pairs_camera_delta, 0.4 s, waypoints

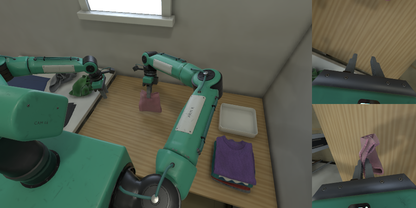R -39 -50 939, -6 88 47, 25 -44 86, 7. L -301 -60 978, 15 66 74, 5 74 -67, 38. Base. Camera 871, -5 -64 -77

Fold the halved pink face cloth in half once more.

R: position x=+29 y=+0 z=-16 rotation rx=+0.4 ry=+0.1 rz=-0.1 grip=-3 | L: position x=+0 y=+0 z=+0 | base forward=+0 left=+0 turn_left=+0.0
